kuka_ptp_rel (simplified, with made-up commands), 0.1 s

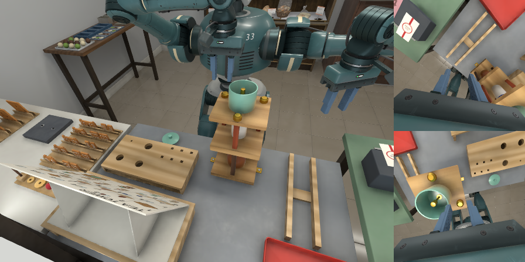R joints 127 13 -89 101 -53 93 90, 316 18 1116, 1 0 -100, -2 -100 0, 36. L joints 123 79 -94 123 -69 110 77, 318 335 1056, 0 0 -100, 49 -87 0, 41. Torso joints 339. Base. Camera 851 144 1418, -66 -28 -69, -32 94 -7

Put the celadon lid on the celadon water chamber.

R: PTP_REL {A1 -1.01, A2 2.93, A3 -0.78, A4 4.12, A5 -1.19, A6 -1.36, A7 0.49}
L: PTP_REL {A1 0.03, A2 -0.13, A3 0.02, A4 0.03, A5 0.06, A6 0.01, A7 0.15}
